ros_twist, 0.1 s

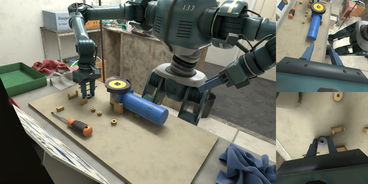R 434 -188 25, 0 0 -100, 100 1 0, 31. L 324 259 197, 0 -71 -71, -100 0 0, 52. Base. Camera 875 406 438, -71 -52 -47, -62 78 7

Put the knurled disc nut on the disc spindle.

right_twist: {linear: {x: 0.003, y: 0.014, z: 0.110}, angular: {x: 0.00, y: 0.00, z: 0.18}}
right_gripper: {position: 0.000}
left_twist: {linear: {x: 0.000, y: 0.000, z: 0.000}, angular: {x: 0.00, y: 0.00, z: 0.00}}
left_gripper: {position: 0.052}
cmd_vel: {linear: {x: 0.000, y: 0.000}, angular: {z: 0.00}}
